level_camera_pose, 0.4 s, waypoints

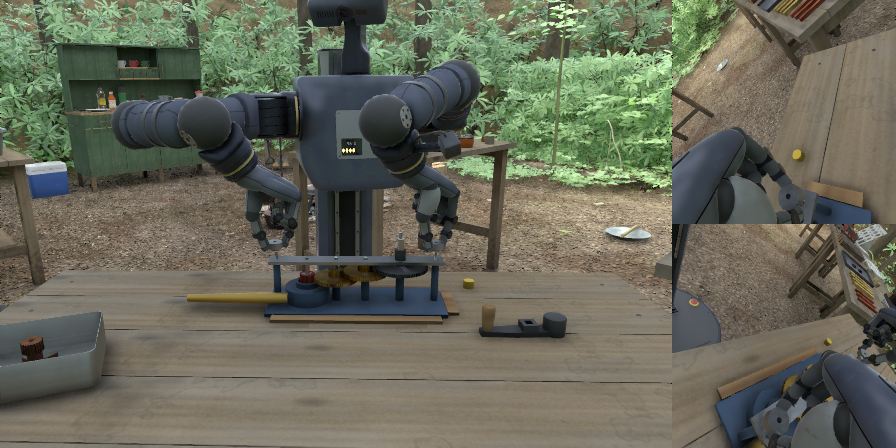R -101 249 783, 0 100 1, 86 0 50, 9, tips 15 30 124, 16 63 125, 7 45 63, -10 42 56, -22 41 51. L 158 249 774, 0 100 0, -77 0 -64, 9, tips 15 -30 124, 15 -63 125, 7 -45 63, -10 -42 56, -22 -42 51. Base. Camera 360, 0 27 96, 100 1 0
R475562446500600501586500550009t500500500i500500500m500500500r500500500l500500500 L539562443500600500423500436009t500500500i500500500m500500500r500500500l500500500 B500500500

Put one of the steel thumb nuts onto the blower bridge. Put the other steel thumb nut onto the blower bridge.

R475565445500600501586500550000t501516495i502485495l501499501 L539565444500600500423500436000t502483495i503516494r500500501l501500500
